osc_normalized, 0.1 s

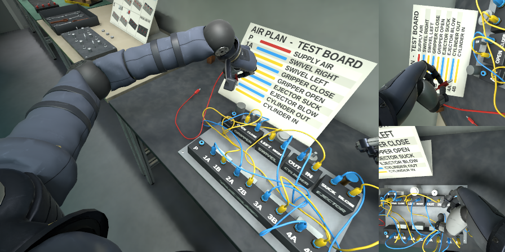R 494 -196 183, -19 76 -63, 53 -46 -71, 7, tips 17 32 107, 18 63 107, 7 44 74, -10 40 66, -22 39 60. L 659 127 176, 44 31 -84, -58 82 0, 1, tips 18 -34 106, 19 -56 107, 7 -45 63, -10 -43 56, -22 -42 51. Base. Head 26 49. Camera 121 34 528, 59 29 -75, 44 -90 0

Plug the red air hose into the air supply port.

[0.000, 0.000, 0.000, 0.000, 0.000, 0.000, 0.86, 0.000, 0.000, 0.000, 0.000, 0.000, 0.000, 0.000, 0.000, 0.000, 0.000, 0.000, 0.000, 0.000, 0.000, 0.000, -0.013, -0.018, 0.001, 0.021, -0.065, -0.182, 1.00, 0.000, -0.013, -0.006, 0.001, 0.006, -0.006, 0.000, 0.000, 0.000, 0.000, 0.000, 0.000, 0.000, 0.000, 0.000, 0.000, 0.000, 0.000, 0.000, 0.000]
